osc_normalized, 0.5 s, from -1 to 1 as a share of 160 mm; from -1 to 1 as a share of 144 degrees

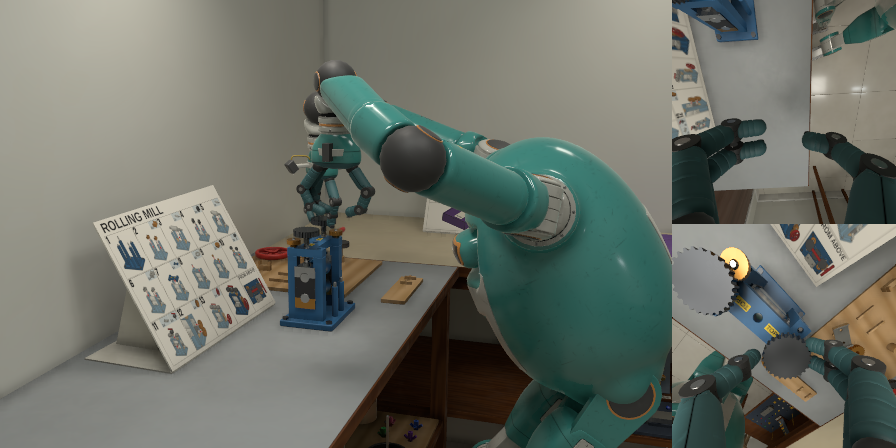R 461 -91 1009, -1 -2 -100, 55 -83 1, 50, tips 0 -35 145, 12 31 146, -12 33 146. L 411 210 1076, 0 1 -100, -93 36 1, 34, tips 0 26 130, 12 -25 130, -12 -25 130. Base. Camera 313 1593 1369, 7 -97 -22, -100 -7 -1

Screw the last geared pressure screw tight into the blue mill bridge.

[0.001, 0.001, 0.004, 0.004, 0.006, 0.440, 0.30, 0.000, 0.000, 0.000, 0.000, -0.006, 0.001, 0.000, -0.012, 0.002, 0.000, 0.000, 0.000, 0.000, 0.000, 0.000, 0.45, 0.000, 0.000, 0.000, 0.000, 0.000, 0.000, 0.000, 0.000, 0.000, 0.000, 0.000, 0.000]
